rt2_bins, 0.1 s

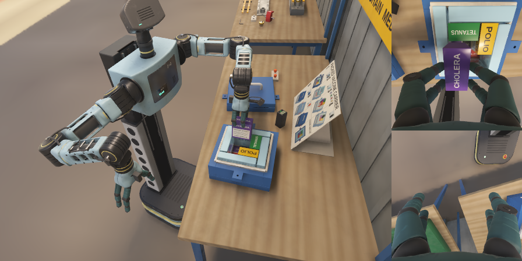R 306 -467 262, 0 0 -100, 0 100 0, 112, tips 19 -66 131, 19 66 131, -19 66 131, -19 -66 131. L 468 33 228, -1 0 -100, 20 -98 0, 38, tips 19 27 131, 19 -27 131, -19 -27 131, -19 27 131. Base. Camera 783 -736 991, -42 58 -70, 86 51 -10

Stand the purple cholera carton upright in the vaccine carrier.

0 128 128 128 128 128 128 0 128 128 128 128 128 128 128 128 128 128 128 128 128 128 125 128 128 128 201 128 128 128 128 128 128 128 128 128 128 128 128 128 128 128
